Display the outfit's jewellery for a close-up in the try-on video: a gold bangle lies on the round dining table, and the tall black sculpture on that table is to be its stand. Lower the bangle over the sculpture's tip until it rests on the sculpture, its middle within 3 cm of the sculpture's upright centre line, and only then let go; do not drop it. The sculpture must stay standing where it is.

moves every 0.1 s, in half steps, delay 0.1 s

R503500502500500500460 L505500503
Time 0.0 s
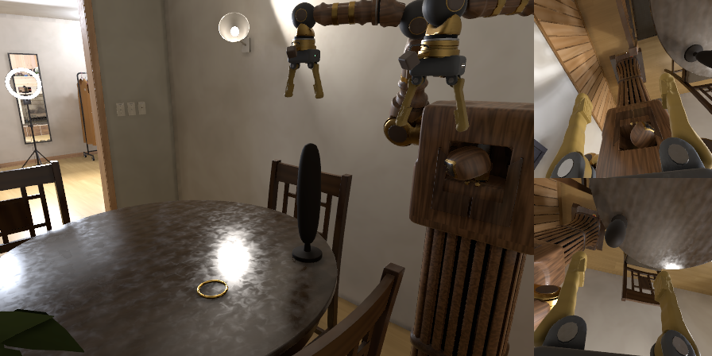C516 R529517522502600501428501570100e604466503 L581527425500600500429501570100e660470439

R496506495499502502460
R485520482498504503460
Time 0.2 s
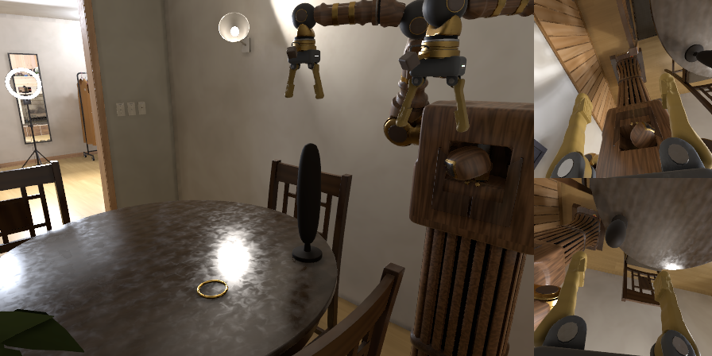C516 R529517522502600501429500570088e603466503 L581526425500600500429501570100e660470439

R468540460496506507460
R450560440495510509475
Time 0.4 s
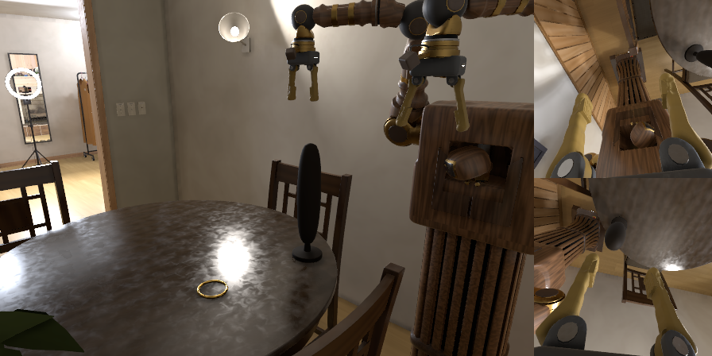C516 R526520519500600500430500571049e602467502 L581526425500600500429501570100e660470439

R438572424493512512500e437544446
R432580418493514512500e432550441
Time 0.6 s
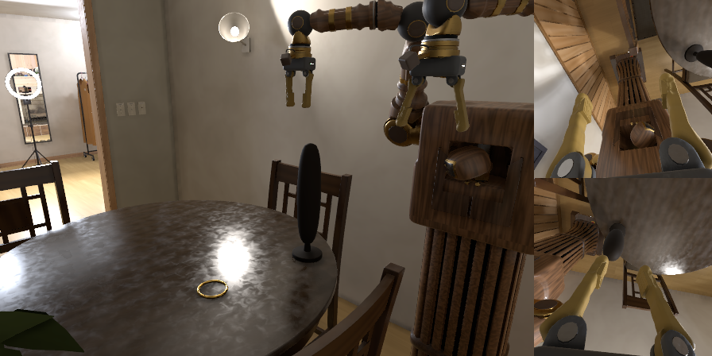C516 R521526513498600499432499573044e600469499 L581526425500600500429500570100e660470439

R432582415492514514500e431554440
R430584414492514514500e430558445
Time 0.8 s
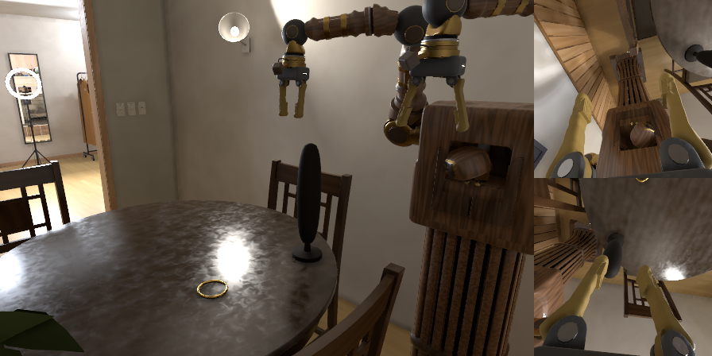C516 R516532506494600497435499576044e596472495 L581526425500600500429500570100e660470439

R430584414491516515500e430562449
R429584416491516515500e429566451
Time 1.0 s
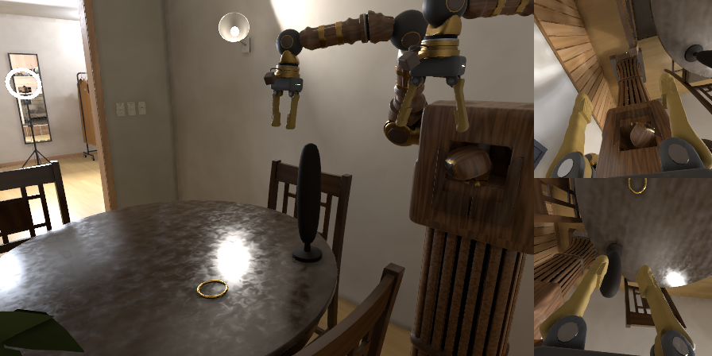C516 R510539499491599495438498578044e593475492 L581526425500600500429500570100e660470439

R429584416491514515500e428570453
R431584417491514515500
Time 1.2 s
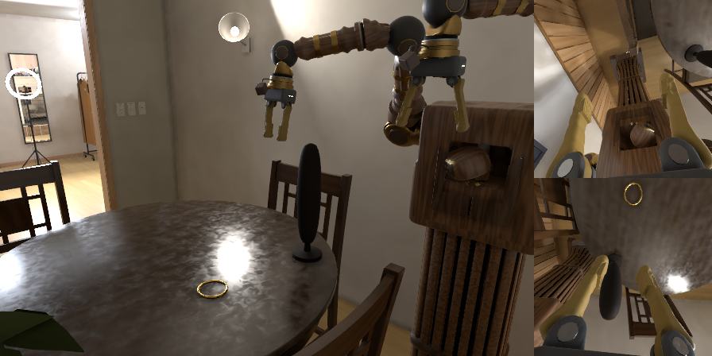C516 R504546492486599494441497581044e589479489 L581526425500600500429500570100e660470439

R432588418491514515500
R433592421491514515500
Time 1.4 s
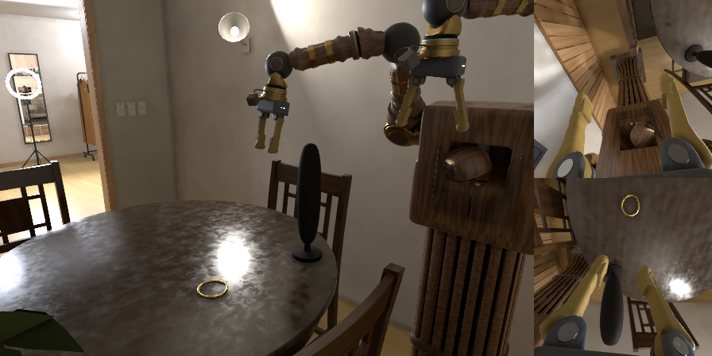C516 R498553485482598492445497583044e585483486 L581526425500600500429500570100e660470439

R437598426492514514500
R440604432492514514500e430596461
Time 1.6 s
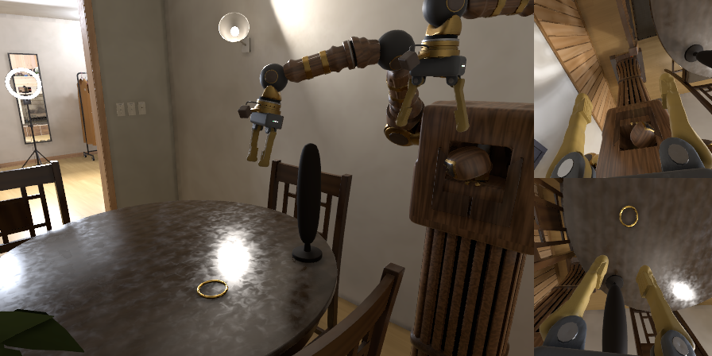C516 R492561479479597491448497585044e581488483 L581526425500600500429500570100e660470439

R446610438491516515500e433602460
R449614444491516515500e435606464
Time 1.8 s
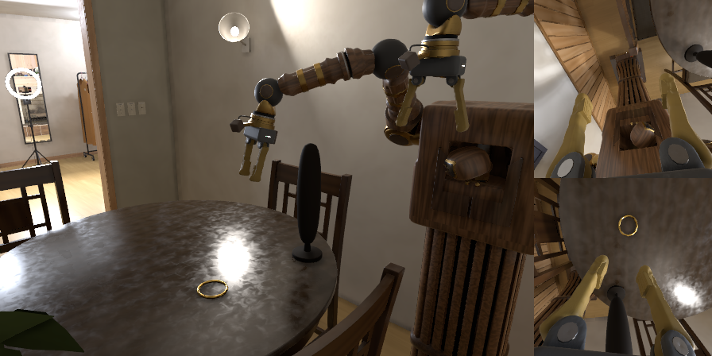C516 R487570474475596490452496587044e578494480 L581526425500600500429500570100e660470439

R456620453491514515500e438608470
R458624461491514515500e440610476
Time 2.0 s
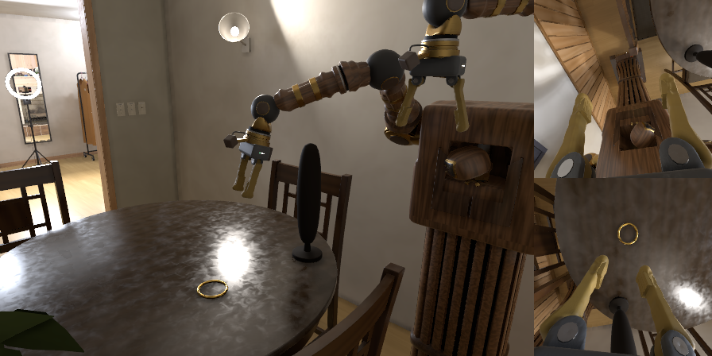C516 R483579469471595489456497590044e574500478 L581526425500600500429500570100e660470439

R465628470491514515500e442612480
R469630477491514515500e446612484
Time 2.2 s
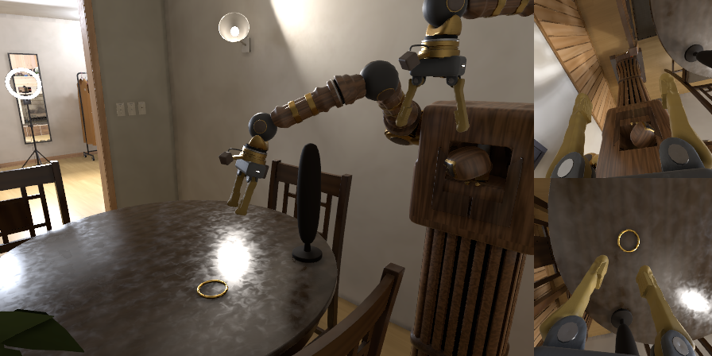C516 R480590466467594488459497591044e571506477 L581526425500600500429500570100e660470439

R475632483491514515500e449616488
R478634489491516515500e450620494
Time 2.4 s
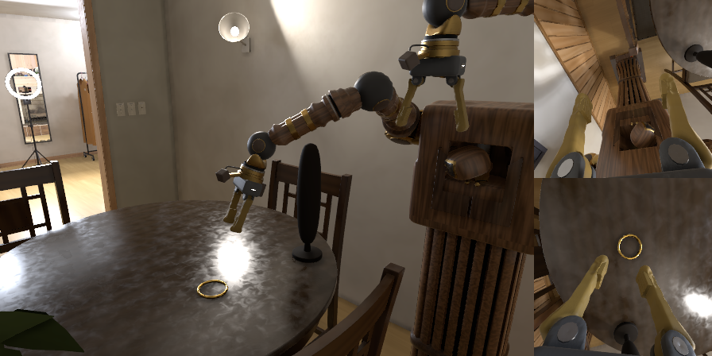C516 R478600464463592488463497593044e568512476 L581526425500600500429500570100e660470439

R480634490491514515500e451630496
R481632493492514514500e455636501
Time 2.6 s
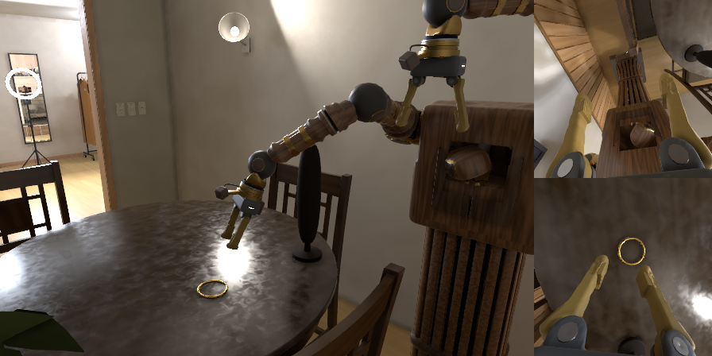C516 R476611463459590488467498594044e565519475 L581526425500600500429500570100e660470439

R484616495492512514500e465626505
R488592500493510512500e474614505
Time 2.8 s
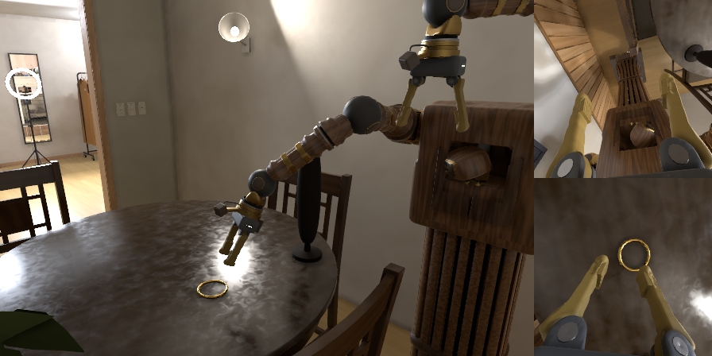C516 R474622462456589488471498596044e562527475 L581526425500600500429500570100e660470439

R493558503493508508500
R499528506
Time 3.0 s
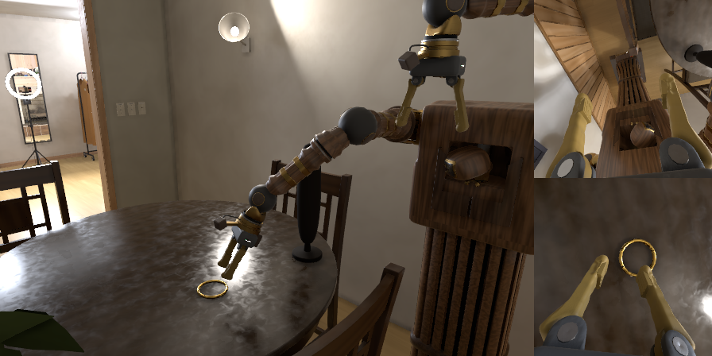C516 R473629461453587488473499596044e561532476 L581526425500600500429500570100e660470439

hold
hold
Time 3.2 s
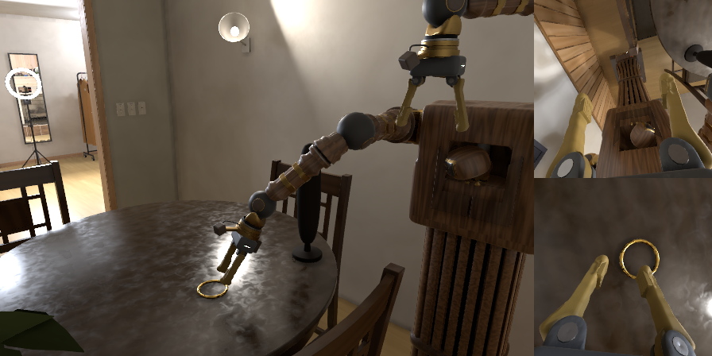C516 R472630461453587488474500597044e561533476 L581526425500600500429500570100e660470439

hold
hold
hold
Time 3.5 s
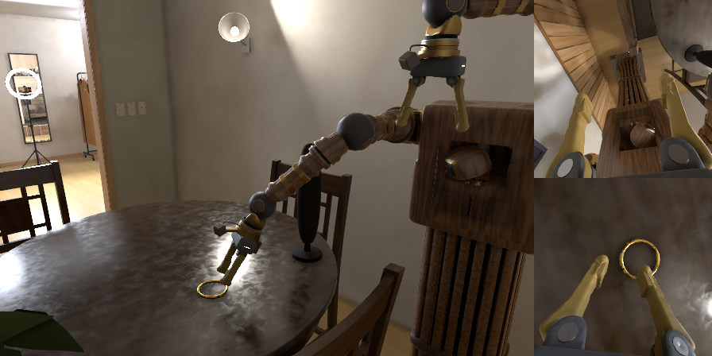C516 R472630461453587487474500597044e560533476 L581526425500600500429500570100e660470439

hold
R507492511
hold
R506492510499500502500
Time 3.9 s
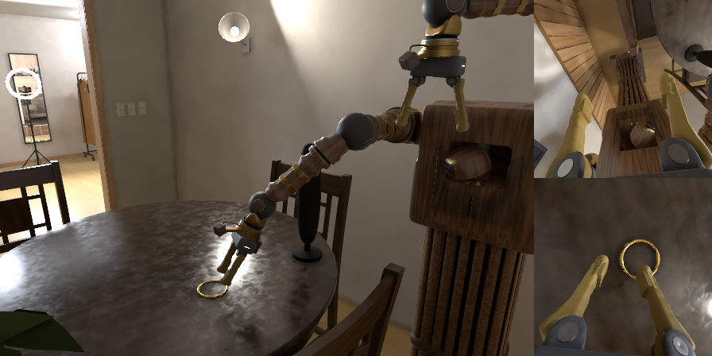C516 R472630461453587487474500597044e561533476 L581526425500600500429500570100e660470439

hold
R507496509
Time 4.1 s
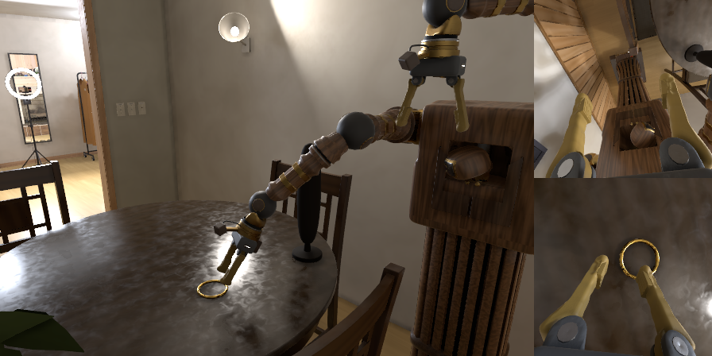C516 R472630461452587487474500597044e561533476 L581526425500600500429500570100e660470439

R507496509
R502498508
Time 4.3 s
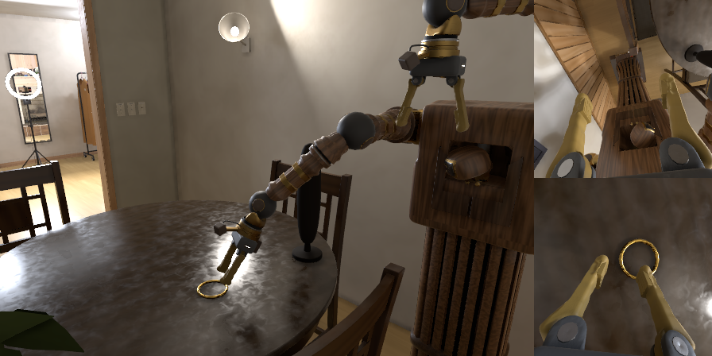C516 R472630461452587488474499597044e561533476 L581526425500600500429500570100e660470439

R489508503
R475524499
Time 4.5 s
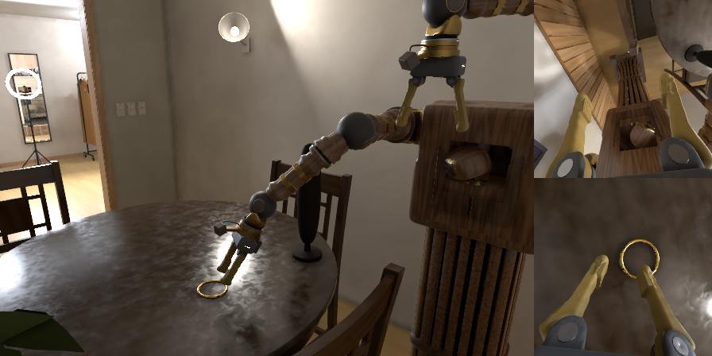C516 R472630461452587488474499597044e560534476 L581526425500600500429500570100e660470439

R470544496
R474556496498498503500
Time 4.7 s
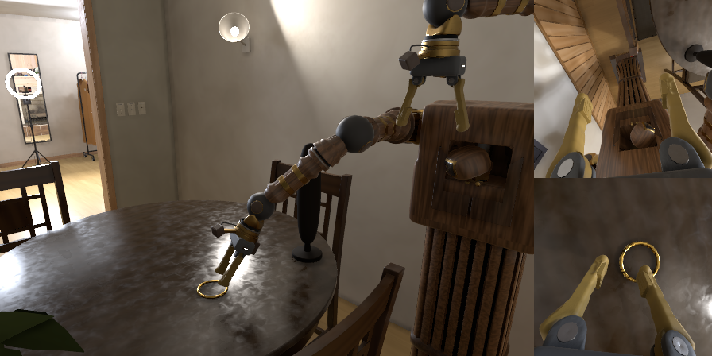C516 R469632460452587488474500597044e559540477 L581526425500600500429500570100e660470439

R487552499
R499540506496498502500
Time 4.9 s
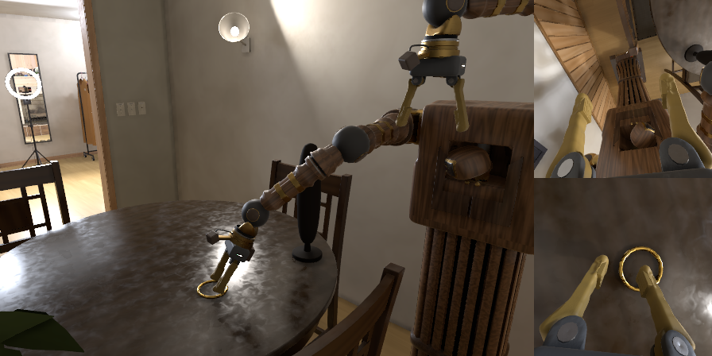C516 R467638459452587488474499596044e557546479 L581526425500600500429500570100e660470439

R511524513498498499500
R522512522499496495500
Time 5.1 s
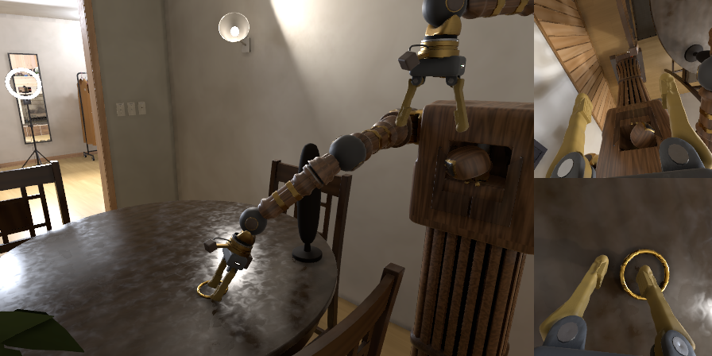C516 R466642459452587487473500596044e557549480 L581526425500600500429500570100e660470439

R538504534502492489500
R559500542503488483500
